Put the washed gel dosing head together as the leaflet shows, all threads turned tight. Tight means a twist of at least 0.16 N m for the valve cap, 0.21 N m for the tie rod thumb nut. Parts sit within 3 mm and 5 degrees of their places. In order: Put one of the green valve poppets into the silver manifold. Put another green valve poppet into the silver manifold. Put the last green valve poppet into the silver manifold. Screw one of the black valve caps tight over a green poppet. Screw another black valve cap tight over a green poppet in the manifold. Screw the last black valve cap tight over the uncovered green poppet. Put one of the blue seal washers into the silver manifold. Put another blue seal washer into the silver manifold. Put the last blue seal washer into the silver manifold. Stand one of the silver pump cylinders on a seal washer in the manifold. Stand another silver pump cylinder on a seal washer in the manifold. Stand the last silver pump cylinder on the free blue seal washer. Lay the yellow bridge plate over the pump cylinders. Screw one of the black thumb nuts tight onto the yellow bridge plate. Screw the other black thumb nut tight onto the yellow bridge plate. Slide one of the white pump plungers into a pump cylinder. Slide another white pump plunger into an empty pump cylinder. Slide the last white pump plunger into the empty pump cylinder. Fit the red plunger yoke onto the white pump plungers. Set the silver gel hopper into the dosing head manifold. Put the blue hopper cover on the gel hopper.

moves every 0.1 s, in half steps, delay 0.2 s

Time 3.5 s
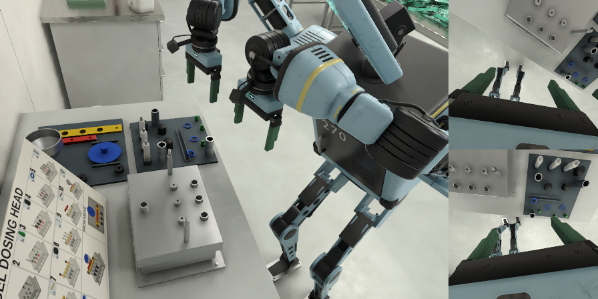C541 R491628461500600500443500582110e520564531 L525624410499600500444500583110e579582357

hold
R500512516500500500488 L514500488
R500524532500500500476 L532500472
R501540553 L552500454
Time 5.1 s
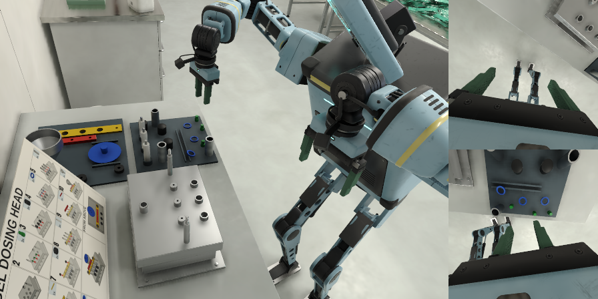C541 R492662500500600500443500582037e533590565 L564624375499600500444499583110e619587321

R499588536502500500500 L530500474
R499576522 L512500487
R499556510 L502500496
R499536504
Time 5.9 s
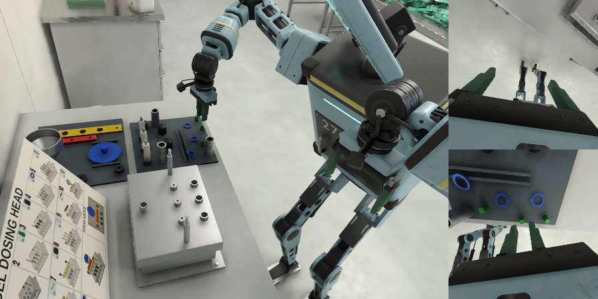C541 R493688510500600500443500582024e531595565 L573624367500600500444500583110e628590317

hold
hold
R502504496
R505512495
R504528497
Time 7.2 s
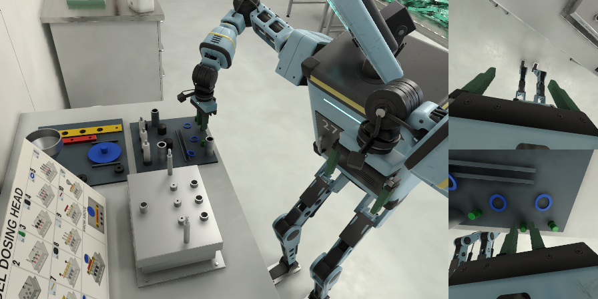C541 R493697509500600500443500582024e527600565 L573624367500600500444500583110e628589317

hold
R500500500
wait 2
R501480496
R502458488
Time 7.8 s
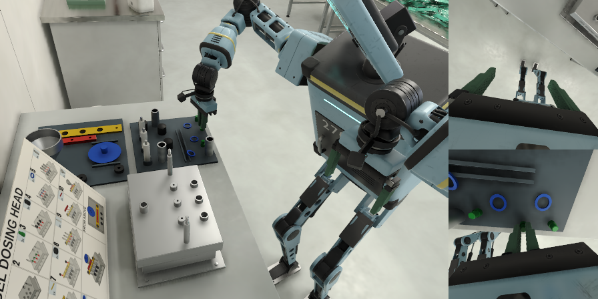C541 R493697509500600500443500582011e527600565 L573624367500600500444500583110e628589317

R502438466
R506432440
R506440424 L500500500
R504456420
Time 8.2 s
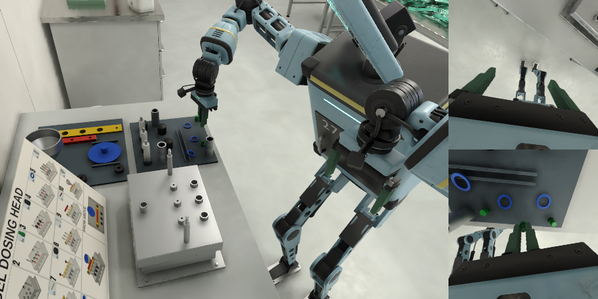C541 R494687504500600500443500582011e527600565 L573624368500600500443500583110e628589317

R504466420
R504474422498502498500e448656449
R502478418e443630422
R502476405e436602399
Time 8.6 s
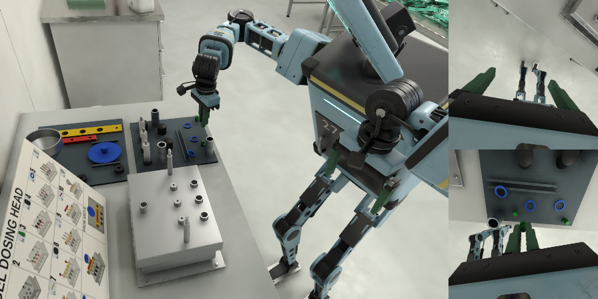C541 R494677487500600500443500582011e518628559 L573624368500600500444500583110e628590317

R506476394e432564384
R506478388e434522387
R506478388e441494392
R506476390e449476395
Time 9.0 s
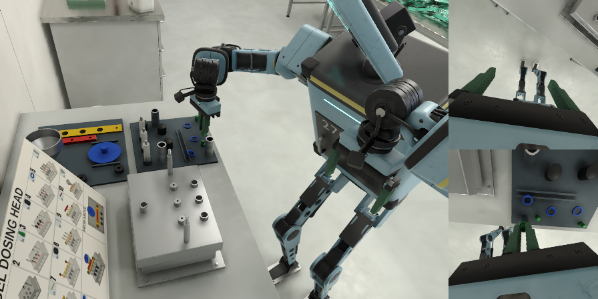C541 R495672463500600500443500583011e504643535 L573624367500600500443500583110e628590317

R504476390e458466402
R504478390e464454401
R506478390e472444404
R506478390498500500500e480440403
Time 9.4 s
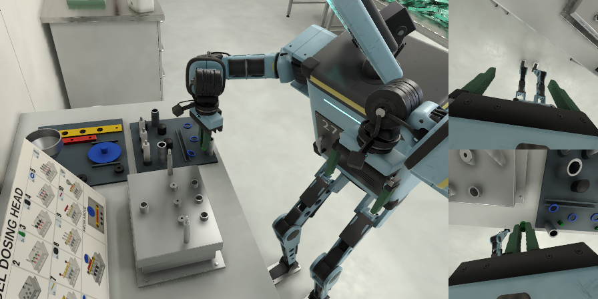C541 R496667439500600501443499582011e494636513 L573624368500600500443500583110e628589317

R506476388e488434404
R504480388e497442401
R504484388e507464396
R506494390e517484395
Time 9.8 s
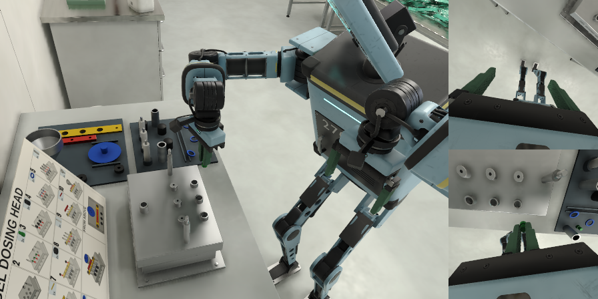C541 R497663418500600501443499582011e491622491 L573624368500600500444500583110e628590317

R506502392
R503518412
R502534436
R500536468
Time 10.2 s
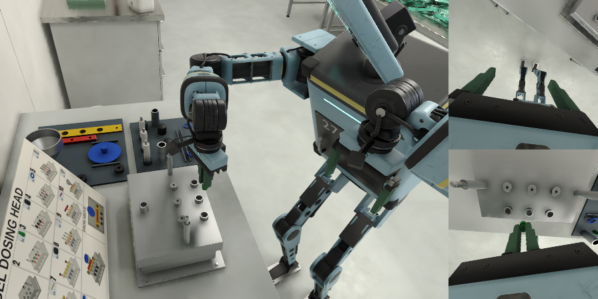C541 R498662395500600501444499583011e496620469 L573624367500600500443500583110e628589317

R499528490
R500518500
R500512502
R500506500500500498500
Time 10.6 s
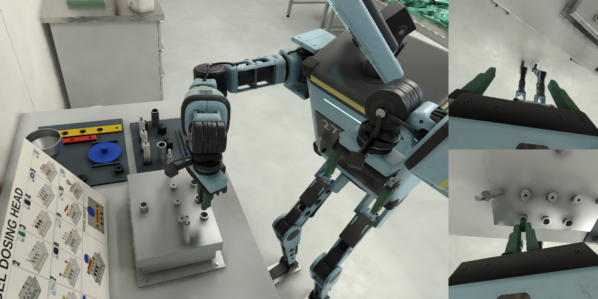C541 R498668389499600500443500582011e497623466 L573624368500600500444500583110e628589317

hold
hold
hold
hold
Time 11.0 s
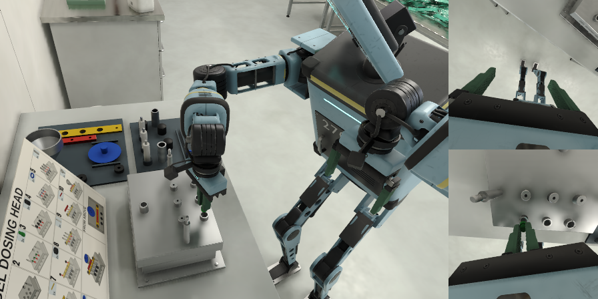C541 R498669389500600500443500582011e497624466 L573624368500600500443500583110e628589317

R502502502
R504506502
R502510500
R500510500
R500510500
R500510500
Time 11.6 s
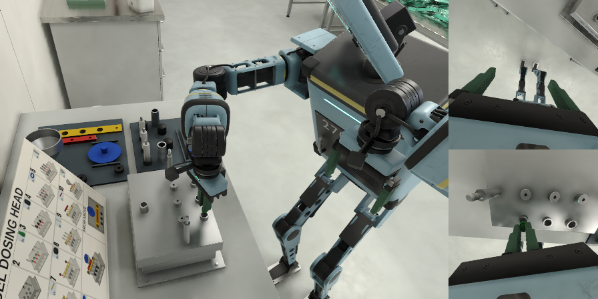C541 R499671389500600500443500582011e497625466 L573624368500600500443500583110e628589317

R500512500
R500512500
R500512500
R500512500
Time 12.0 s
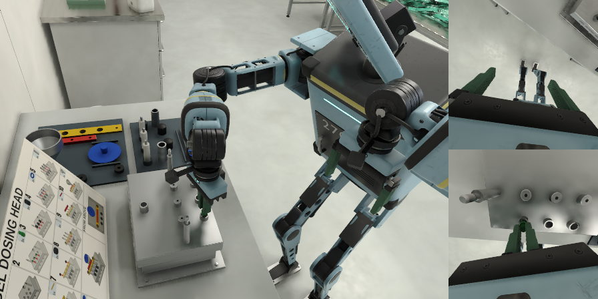C541 R499673389500600500443500582011e497626466 L573624368500600500443500583110e628589317

R500510500
R500510500
R500510500
R500512500
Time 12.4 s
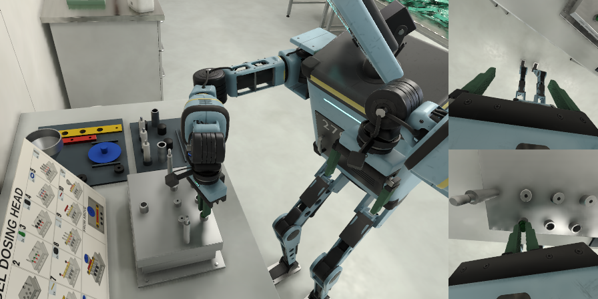C541 R499676389500600500443500582011e497627466 L573624368500600500443500583110e628589317

R498512500
R498508500
R500504500
hold
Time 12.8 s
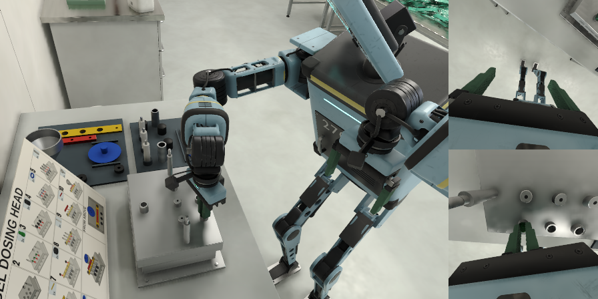C541 R499677389500600500443500582011e497628466 L573624368500600500444500583110e628589317

hold
R500500500
hold
hold
hold
R500500500500500500510
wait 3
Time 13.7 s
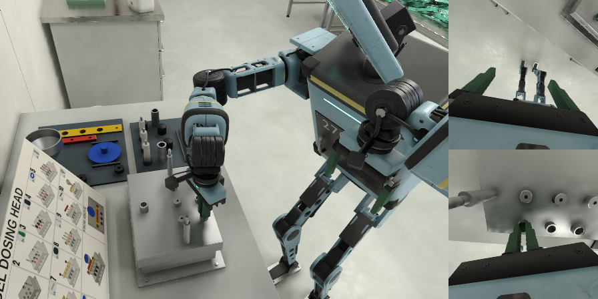C541 R499677389500600500443500582021e497628466 L573624368500600500443500583110e628589317

R500496502
R499482506
R497468522
R495468556
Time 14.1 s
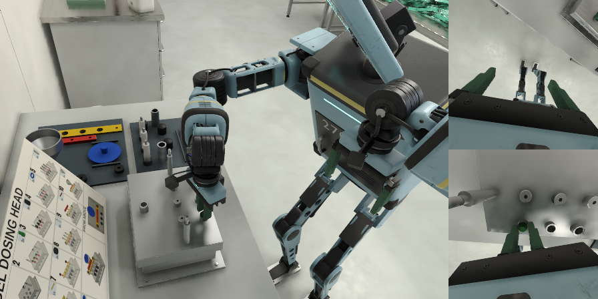C541 R499676390500600500443500582021e497628467 L573624367500600500443500583110e628589317

R493478590
R490490606500500500500
R490498610e482500607
R490504610e488496605
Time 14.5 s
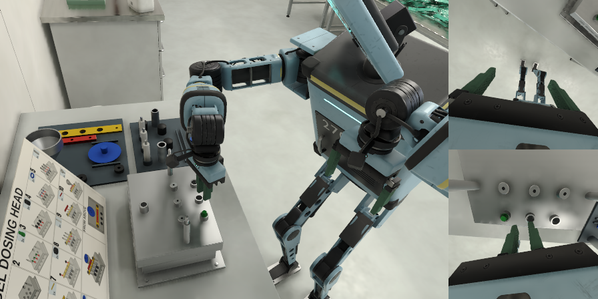C541 R497671406500600500443500582021e492627483 L573624368500600500444500583110e628589317

R492506610
R492508610
R490506610
R490508610
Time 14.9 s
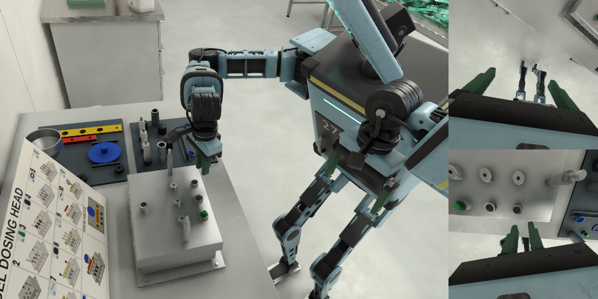C541 R495672433500600499443500582021e492627507 L573624367500600500444500583110e628590317

R490508610502500500500
R490508610
R490508610
R490508610500500500500
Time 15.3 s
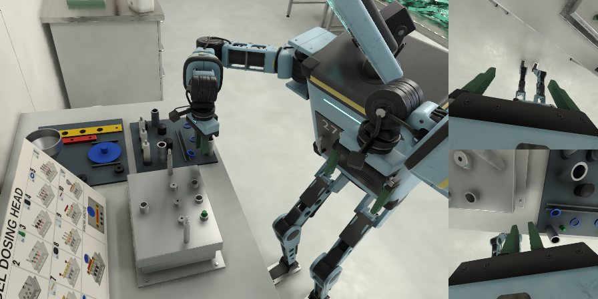C541 R493674453500600500443500582021e498627531 L573624367500600500443500583110e628590317

R490508610500500500503
R490508610
R490510608
R490510608
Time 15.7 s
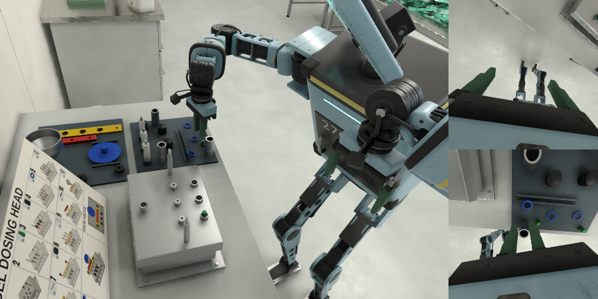C541 R491675477500600500443500582024e511623552 L573624368500600500444500583110e628590317

R490510608502500502500
R490512608
R490518608e576474550
R488526605
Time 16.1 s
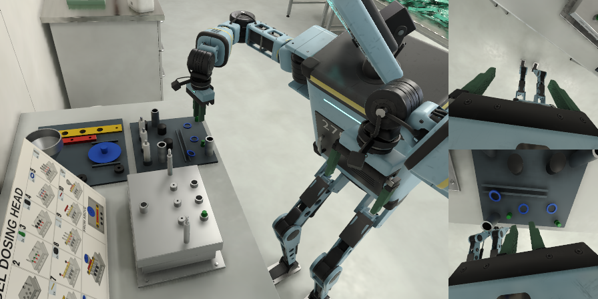C541 R489678501500600500443500582024e528615567 L573624368500600500444500583110e628590317

R490534595
R492542576
R496540548
R497532522
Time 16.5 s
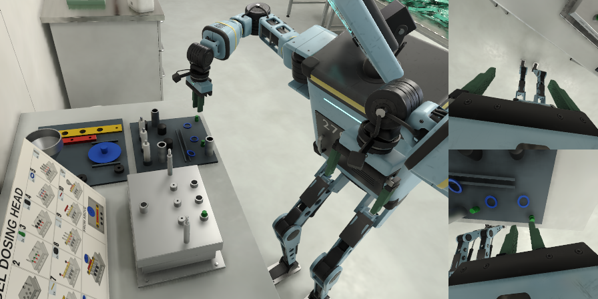C541 R487685521500600500443500582024e540611574 L573624368500600500444500583110e628589317

R499524508
R500514500
R500508498
hold
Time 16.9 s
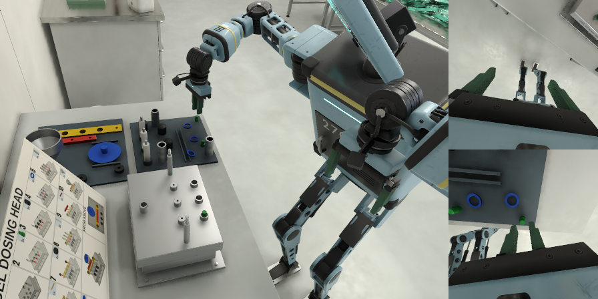C541 R487690523500600500443500582024e541611574 L573624367500600500443500583110e628589317

hold
R500518498
R499532496
R499532496
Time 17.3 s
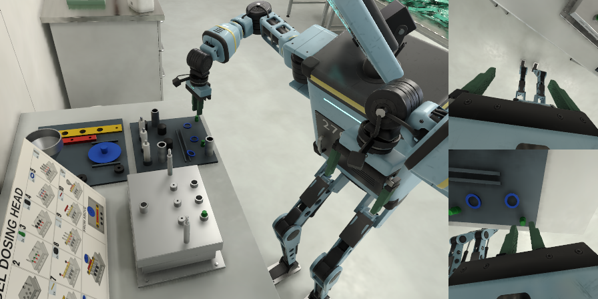C541 R487692523500600500443500582024e540611574 L573624368500600500444500583110e628589317

R498522500
R500512500
hold
hold
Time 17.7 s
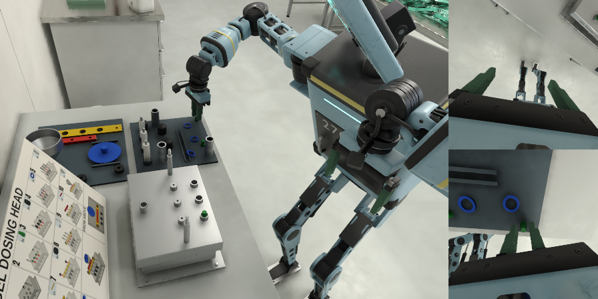C541 R487697523500600500443500582024e538612573 L573624368500600500444500583110e628589317

R500500500500500500484
hold
hold
hold
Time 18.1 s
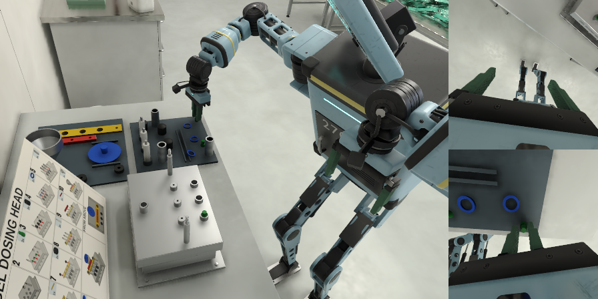C541 R487697523500600500443500582012e538612573 L573624368500600500444500583110e628589317

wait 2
R501482494
R502464484
R504452456
R505448428
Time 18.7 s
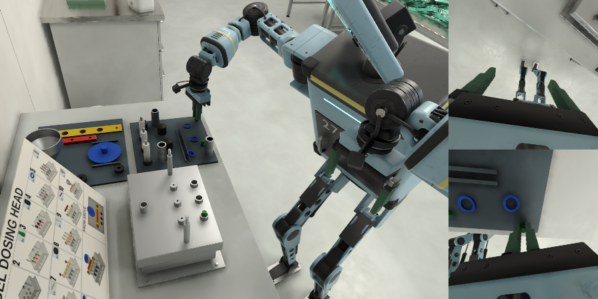C541 R487694521500600500443500582012e538611573 L573624368500600500443500583110e628589317

R506454408
R507462400
R507470396
R507474396
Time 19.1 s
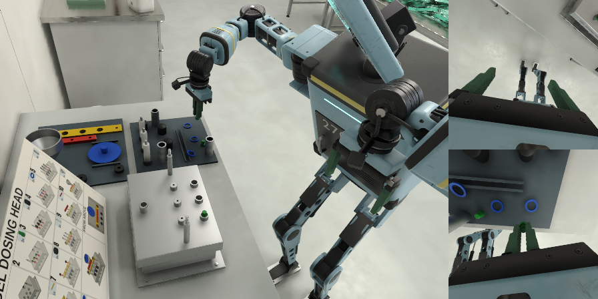C541 R488685506500600500443499582012e529615568 L573624367500600500443500583110e628589317

R508476394498500498500
R506478394e427524428
R506480392
R506480394
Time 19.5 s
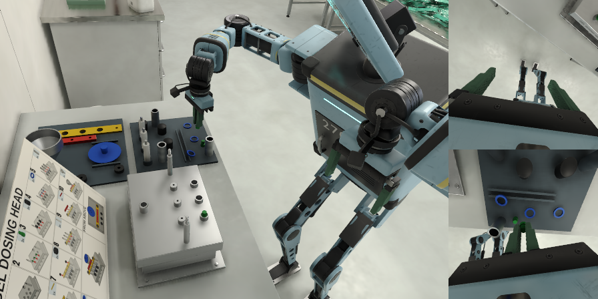C541 R490679483500600500443500582012e513622554 L573624368500600500444500583110e628589317

R508482394
R506480394
R508480392e452506399
R508480394e461502398
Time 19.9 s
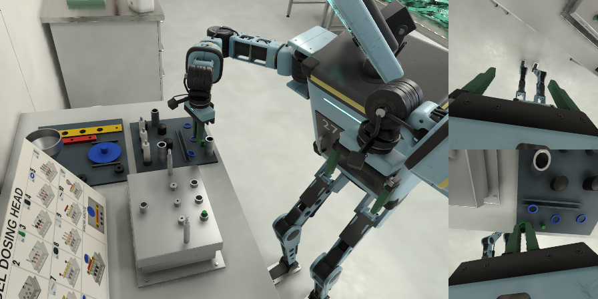C541 R491674460500600500443500582012e499626534 L573624368500600500444500583110e628589317

R508480392e467498393
R508480394
R508482392
R506486392
